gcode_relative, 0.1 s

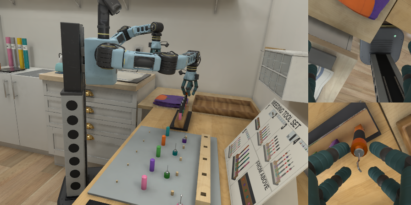R 561 -39 145, 0 0 -100, 84 54 0, 23, tips 18 -20 131, 19 19 131, -19 19 131, -19 -19 131. L 393 225 299, 0 0 -100, 0 -100 0, 112, tips 19 66 131, 19 -66 131, -19 -66 131, -19 66 131. Base. Camera 66 -1250 466, 22 93 -29, 98 -21 6

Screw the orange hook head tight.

T1 G91 G1 X0.0 Y0.0 Z0.0 A0.0 B0.0 C0.0 S14.4
